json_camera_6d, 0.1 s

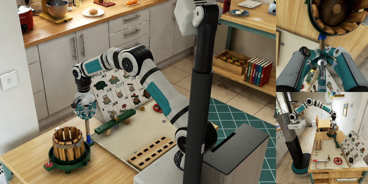R -256 117 1802, 1 85 52, -22 -51 83, 15, tips 0 -15 146, 15 -5 146, 9 13 146, -9 13 146, -14 -4 147. Base. Camera 1251, 0 -85 -52
{"arm": {"position": [-0.256, 0.117, 1.802], "rotation": [-0.975, 0.122, -0.188, -0.224, -0.505, 0.834], "gripper": 0.015, "thumb": [0.000, -0.015, 0.146], "index": [0.015, -0.005, 0.146], "middle": [0.009, 0.013, 0.146], "ring": [-0.009, 0.013, 0.146], "little": [-0.014, -0.004, 0.147]}, "base": [0.000, 0.000, 0.000]}

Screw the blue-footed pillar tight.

{"arm": {"position": [-0.257, 0.117, 1.802], "rotation": [-0.970, -0.120, 0.212, 0.243, -0.503, 0.829], "gripper": 0.000, "thumb": [0.000, -0.007, 0.142], "index": [0.004, -0.001, 0.140], "middle": [0.001, 0.003, 0.140], "ring": [-0.004, 0.003, 0.140], "little": [-0.002, -0.001, 0.140]}, "base": [0.000, 0.000, 0.000]}
